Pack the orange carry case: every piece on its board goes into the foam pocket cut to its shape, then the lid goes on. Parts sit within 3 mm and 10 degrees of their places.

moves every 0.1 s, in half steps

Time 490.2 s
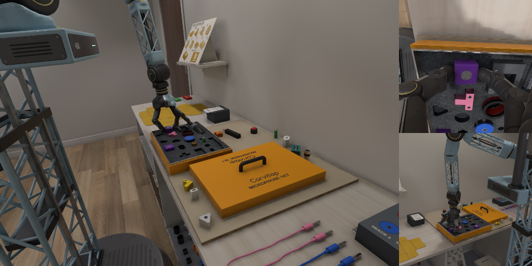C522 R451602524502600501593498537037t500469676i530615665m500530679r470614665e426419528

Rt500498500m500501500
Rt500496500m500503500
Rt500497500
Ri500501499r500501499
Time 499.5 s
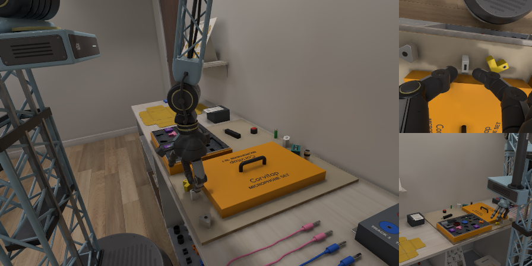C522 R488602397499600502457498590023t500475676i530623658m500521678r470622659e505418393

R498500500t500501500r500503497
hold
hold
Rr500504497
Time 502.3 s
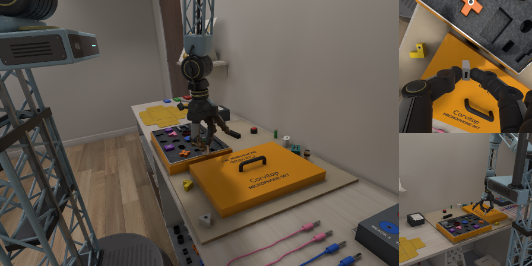C522 R500589440502600502565497576010t500483676i530614665m500516678r470619662e501404425

R529502607502582500500e488502593
R526502597500568500500e482504599
R524506581500550500500
R514514553502526500500
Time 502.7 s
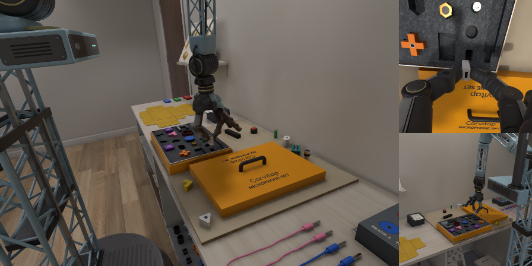C522 R505590459502600501592498539010t500483676i530613666m500516678r470618663e497405447

R507520524500508498500
R504514506
hold
R500500500502500500500
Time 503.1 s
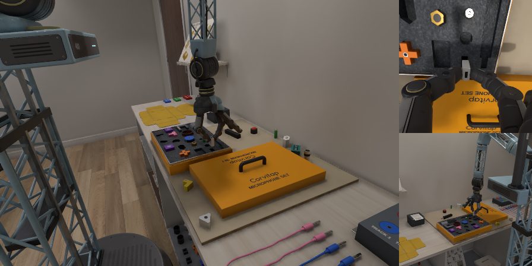C522 R506592461503600501593497538010t500483676i530613666m500516678r470618663e498408450

hold
hold
hold
R496510498500500498500
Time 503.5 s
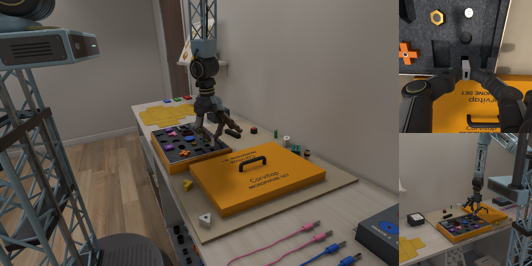C522 R506592461503600502593497537010t500483676i530613666m500516678r470618663e498408448

R496520496502500496500
R498528498504498496500
R500530500502500498500t500502500m500497499
R500528502t500501500m500499500
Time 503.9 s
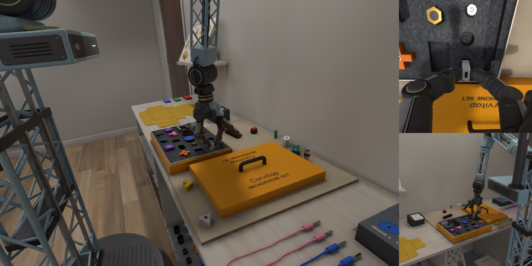C522 R505599461505600503593494537010t500483676i530613666m500516678r470618663e503415438

R500524502t500499500m500501500
R500514500
R500506498t500499500m500501500
Rt500499500m500501500
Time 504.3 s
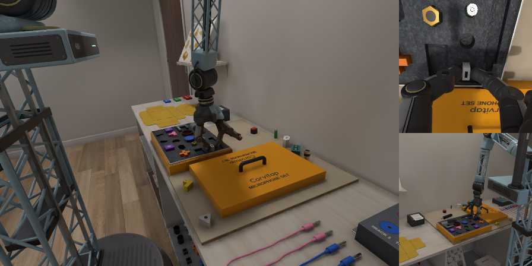C522 R506601461505600503593494537012t500482676i530613666m500518678r470618663e505419438

Rt500498500m500502500
hold
Rt500497500i500505497m500501500r500503498
Ri500508494r500505496
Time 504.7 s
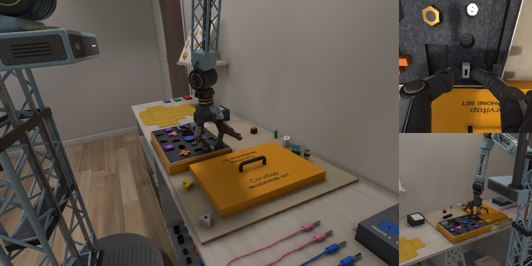C522 R506601461505600503593494537016t500480676i530615665m500519678r470618663e505419437

R500498500i500508493r500505495e502500490
R500482496t500496500i500505495m500503500r500505496e496484490
R497468486500502500500t500492500i500503497m500507500e490468490
R494470454500512500500t500490500i500503498m500510500r500502498
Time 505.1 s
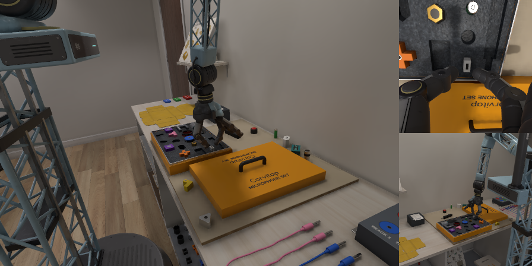C522 R505597459505600503593494536025t500475676i530618663m500524678r470624658e504415435

R492482418500526500500t500489500m500510500
R491492390500546502500i500505496e507494394
R489498378500562502500i500505495e502494404
R486500376500568502500e496494410
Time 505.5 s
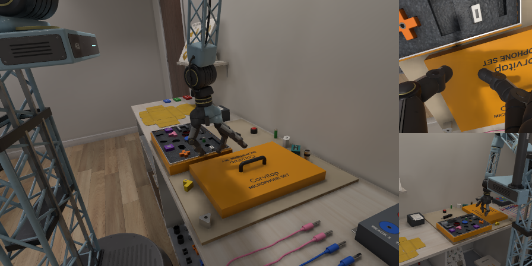C522 R504596438505600501600495505042t500466676i530622659m500531678r470624657e505413415

R486500374500570502500i500503497e492494412
R488500370500572502500i500503497e490492414
R486500372500570502500i500503497e486494411
R488500376500568502500i500503497e477498393
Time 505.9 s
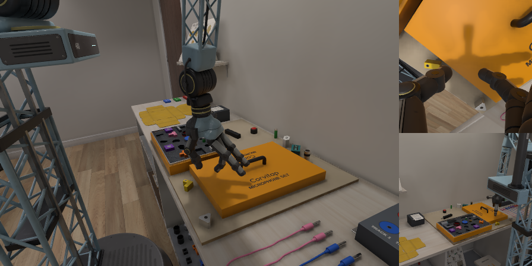C522 R500596407504600499586497449043t500466676i530619662m500532678r470624657e503412394

R489500378500568502500i500503497
R488502376500568502500i500503497
R488504376502568502500t500503500i500506495m500498500
R489518386502556500500t500506500m500494500
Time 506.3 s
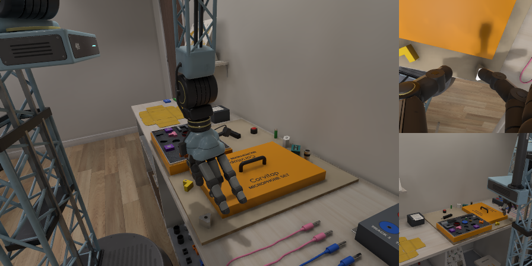C522 R498596380502600499549499413041t500467676i530620661m500531678r470624657e495412369

R490534400500540500500t500500499i500505496m500500499
R493542436498520500500i500503497m500502500
R499540474498506500500
R500524494t500498500
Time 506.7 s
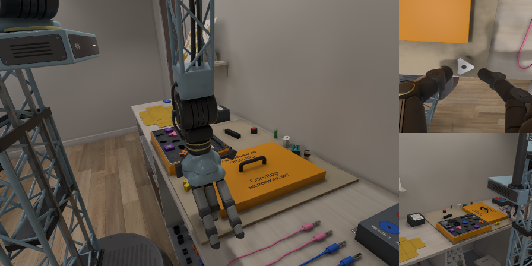C522 R496605369501600499537499407042t500466676i530624657m500531678r470624657e492420356

hold
hold
hold
hold
hold
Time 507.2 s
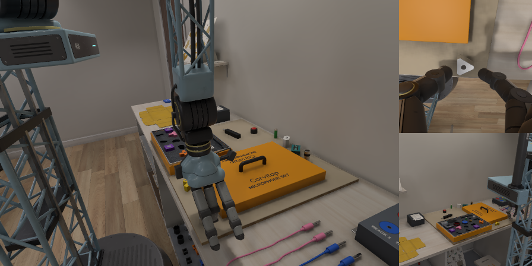C522 R496605368501600499537498407042t500466676i530625657m500532678r470624657e492421356

R502514502500498500500
R502526502500496500500t500501500m500498500
R502530500m500497499
R500526500t500502500i500496504m500495499r500496503
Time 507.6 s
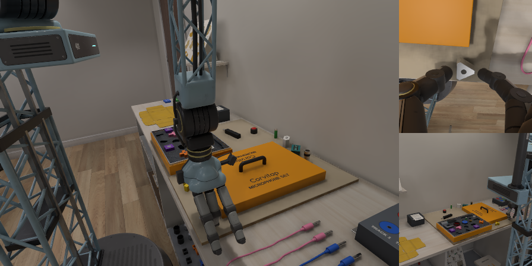C522 R497610369501600499539498408041t500466676i530625657m500530678r470624657e493426355

R498516500t500502500i500501500m500497500r500501500
Rt500506500m500495500
Rt500508500i500501499m500493500
Rt500511500m500490500
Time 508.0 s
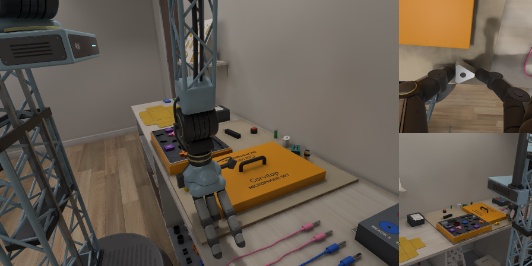C522 R497612369501600499539498408031t500471676i530624658m500525678r470625657e493428354

Rt500502500m500499500
Ri500499500m500497498r500496503
Ri500498502r500494505
R500496502t500503499i500498502m500493498r500493506
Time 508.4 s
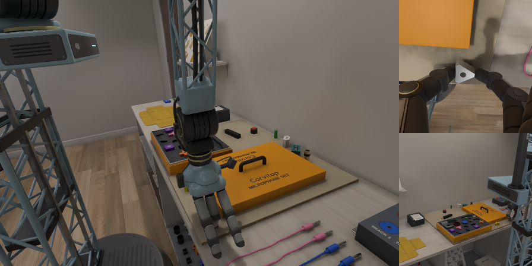C522 R497612369501600499539498408030t500472676i530620661m500525678r470622659e493428354

R500476502t500504499i500499501m500494499r500494505
R496454508r500494505
R487436531500502500500
R477428559500504500500e487434525
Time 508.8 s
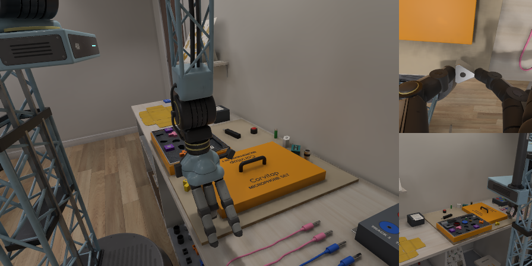C522 R496603371502600499538498408029t500472676i530619662m500524678r470615665e492419357

R466440586500508500500e491452520
R459458604502512502500e499476516
R455476614502516502500e509502514
R453486618500516500500e517522513
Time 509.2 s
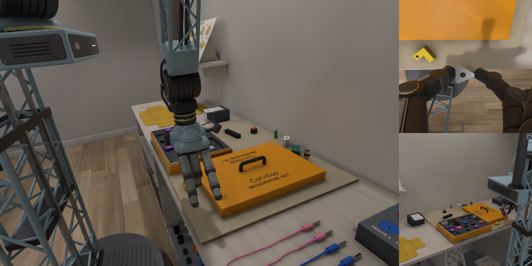C522 R487593393501600499530498405029t500472676i530619662m500524678r470614666e491413360

R451494620500516500500e525540515
R453498618502516502500e529550521
R455500618502516502500
R453502618502518500500
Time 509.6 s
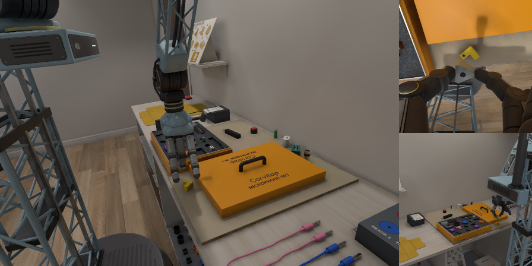C522 R477592418501600498518498402029t500472676i530619662m500524678r470614666e497423366

R451500620502518500500
R453500618502516500500e539572556
R453500618500516500500e539574568
R453500618500516500500e537572576
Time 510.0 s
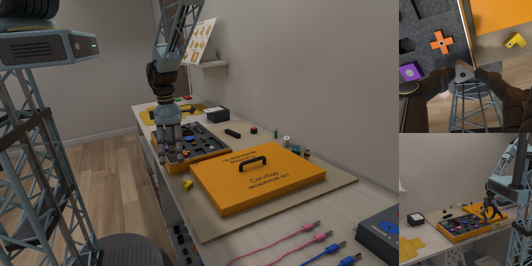C522 R467592444501600498505498400029t500472676i530619662m500524678r470614666e506438379

R453500618502516500500
R453500616502516500500
R453500616502516500500
R453502618502516500500e517564603
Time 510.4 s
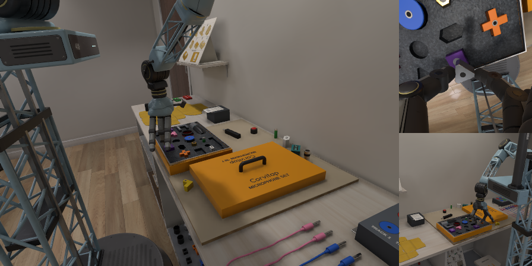C522 R458592467501600498494499400029t500472676i530619662m500524678r470614666e513451400

R457502610502512500500e510556598
R462504594500506500500e506546590
R477514561
R487522531502502500500
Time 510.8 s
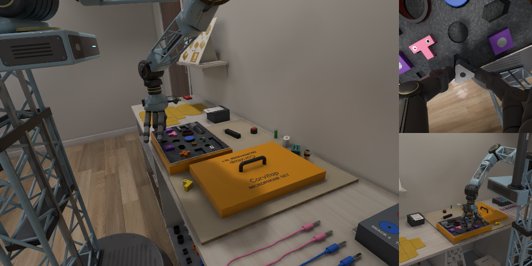C522 R449594490500600498486498401029t500472676i530619662m500524678r470614666e514462419

R496514508
R500504500
hold
hold
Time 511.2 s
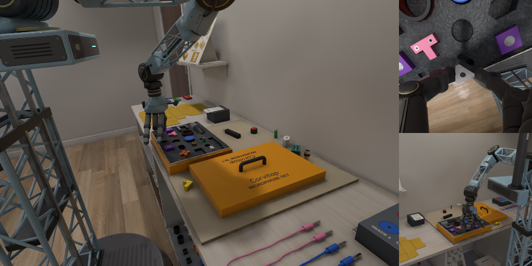C522 R448596491500600499485499401029t500472676i530619662m500524678r470614666e514464420

R504506496
R506514496
R504518498
R500520498t500503499m500496499
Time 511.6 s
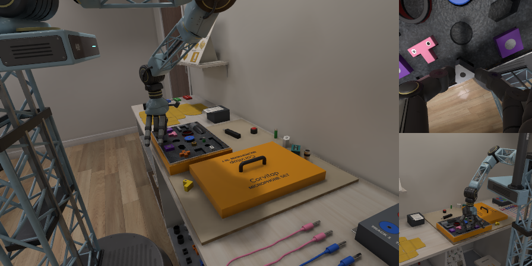C522 R449598491500600499485499401029t500472676i530619662m500524678r470614666e514466420

R498520498t500501500m500499500
R500516500t500499500m500501500
R500510500
R500504500t500499500m500501500
